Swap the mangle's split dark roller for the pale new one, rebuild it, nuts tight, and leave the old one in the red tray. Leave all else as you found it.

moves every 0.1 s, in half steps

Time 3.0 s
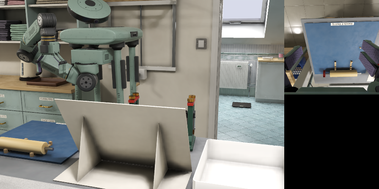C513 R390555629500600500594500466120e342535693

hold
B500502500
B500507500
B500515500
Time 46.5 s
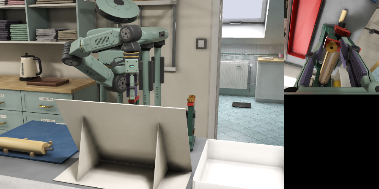C513 R489569569500600500494500600040e419532621

R500500500500500500480
hold
hold
hold
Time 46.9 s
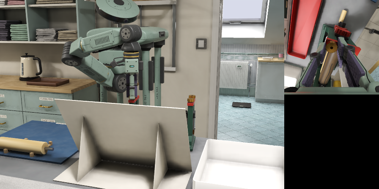C513 R489569569500600500494500600026e419532621

hold
hold
R500500500500500500492
hold
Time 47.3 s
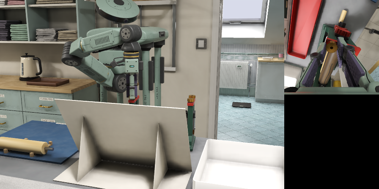C513 R489569569500600500494500600025e419532621

hold
hold
R500500500500500500504
hold
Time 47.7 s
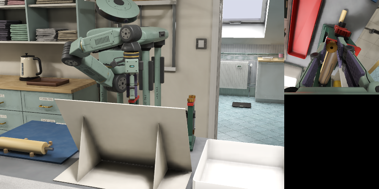C513 R489569569500600500494500600024e419532621

hold
R500500500500452500500
R500500500500404500500
R500500500500386500500e498542476
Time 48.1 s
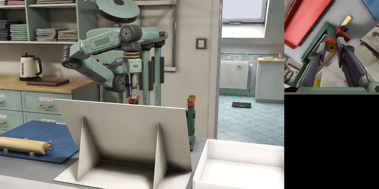C513 R489569569500600500450500587024e419535619

R500500500500384500500
R498500499500384500500
R498500499500386500500e500514493
R498500499500386500500
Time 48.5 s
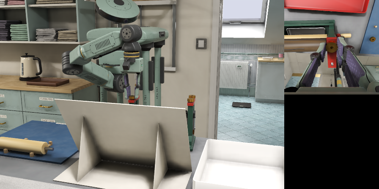C513 R489569569500600500401500516024e420542615

R500500500500386500500e499498502
R500500500500386500500
R498500499500386500500e498496503
R498500499500386500500e499498502
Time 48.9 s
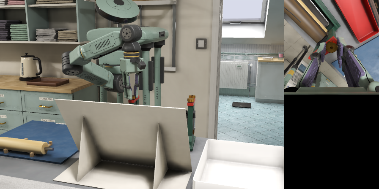C513 R489569569500600500425500434024e420542615

R500500500500386500500e498496503
R501500498500386500500e500500500
R500500500500384500500e499498502
R500500500500386500500e500502500
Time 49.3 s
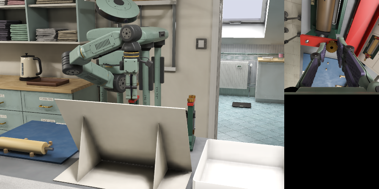C513 R489569569500600500503500400024e419542615

R500500500500386500500e499498502
R500500500500386500500e501502498
R500500500500386500500e499496502
R500500500500386500500e501502498
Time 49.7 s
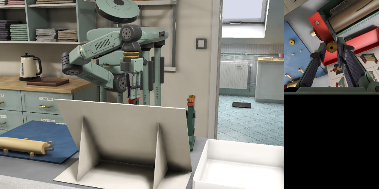C513 R489569569500600500578500438024e419542615

R500500500500384500500e499498502
R500500500500384500500e501502498
R500500500500386500500e498496503
R500500500500382500500
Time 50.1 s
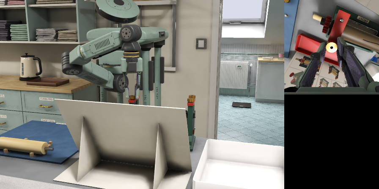C513 R489569569500600500598500521024e419542615

R500500500500394500500e502520489
R500500500500434500500
R500500500500478500500
hold
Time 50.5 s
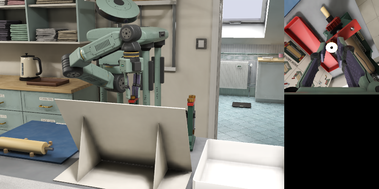C513 R489569569500600500582500558024e420545614

hold
R500500500500500500510
hold
hold
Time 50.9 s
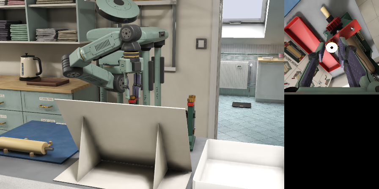C513 R489569569500600500582500558034e420545614

hold
R500500500500526500500
R500500500500572500500
R499500502500600500500
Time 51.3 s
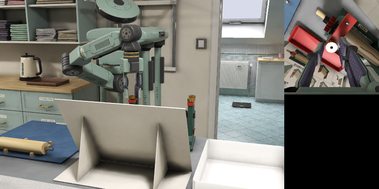C513 R489569569500600500597500525034e419543615

R499500502500612500500
R500500500500612500500
R501498498500612500500e502458524
R500498500501612498500e501472517
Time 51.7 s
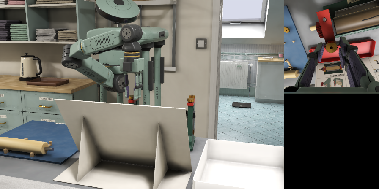C513 R489568569500600500582500443034e419535619

R499500502501614498500e499488509
R498500499500612500500e498502499
R500500500500614500500e500498500
R502500501500612500500e500502500
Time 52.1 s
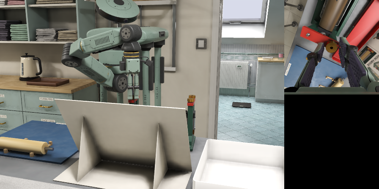C513 R489569569500600500511500401034e419533620

R500500500500612500500e500502500
R500500500500614500500e500502500
R500500500500614500500e499504497
R500500500500612500500e500498500
